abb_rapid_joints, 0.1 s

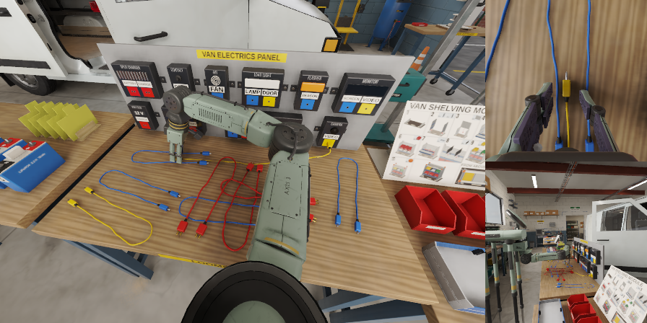R joints 14 93 -85 88 98 -81 -19, 714 344 36, -1 26 -96, 100 5 0, 43. Torso joints 601. Base. Head 8 46. Camera 236 12 531, 69 10 -72, 15 -99 0
MoveAbsJ [14.3,92.8,-85.0,87.8,97.7,-80.7,-19.1], vmax, fine, tool0;
g_MoveTo 43.4;
Set_torso [600.5];
Set_base [0.0,0.0,0.0];
Set_head [8.4,46.0];

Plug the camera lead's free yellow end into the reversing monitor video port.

MoveAbsJ [14.4,92.4,-85.9,88.1,97.2,-79.8,-18.6], vmax, fine, tool0;
Set_base [0.1,0.0,0.0];
